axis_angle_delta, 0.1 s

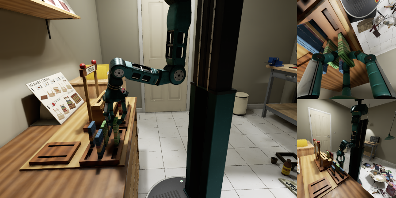R 384 20 139, 6 24 -97, -27 94 21, 25, tips 0 -24 153, 13 8 152, -20 12 153. Base. Camera 418 712 472, -25 -91 -32, -96 28 -3

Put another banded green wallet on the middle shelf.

position: -0.4 -0.8 2.8; rotation: 0.37 0.92 0.15 0.1; gripper: 1.0; thumb: 0.0 0.4 -0.2; index: -1.0 -0.6 -0.5; middle: 0.8 -0.4 -0.3
base: 0.0 0.0 0.0
